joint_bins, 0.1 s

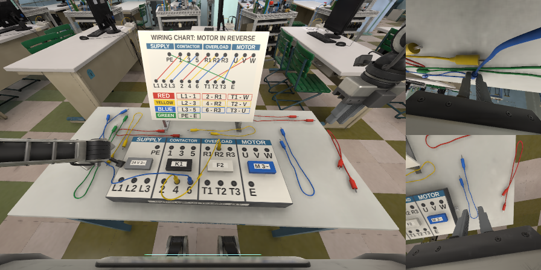R joints 60 70 -44 101 -97 109 -155, 411 -398 216, 0 0 -100, 1 -100 0, 21. L joints 82 63 -126 111 -152 81 135, 406 437 19, 34 63 -69, -88 47 0, 13. Torso joints 425. Base. Head 0 50. Camera 117 0 494, 64 0 -77, 0 -100 0

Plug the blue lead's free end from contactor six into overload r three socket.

128 128 128 128 128 128 128 50 129 128 129 128 129 128 127 23 128 128 128 128 128 128
